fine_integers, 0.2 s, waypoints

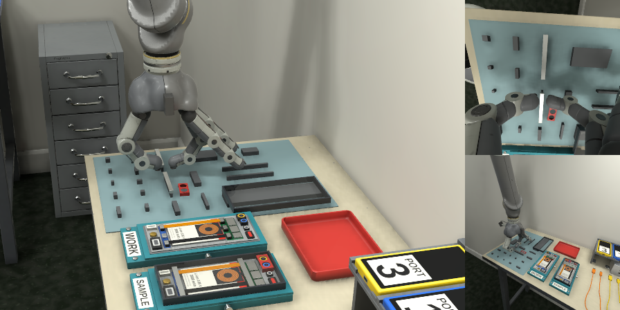R 503 -122 25, 0 -1 -100, 98 -19 0, 10, tips 0 -18 157, 30 125 157, 0 16 160, -30 122 160. Base. Camera 130 -1182 590, 38 81 -44, 91 -42 1
50280,-12194,2466,24154,20026,-66,1005,0,-1765,15745,3034,12491,15682,0,1570,15976,-3034,12189,15951,0,0,0

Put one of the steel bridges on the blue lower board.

50286,-12193,1956,24152,20033,-62,1046,0,-1737,15757,3034,12514,15690,0,1583,15968,-3034,12575,15569,-2,-1,-2
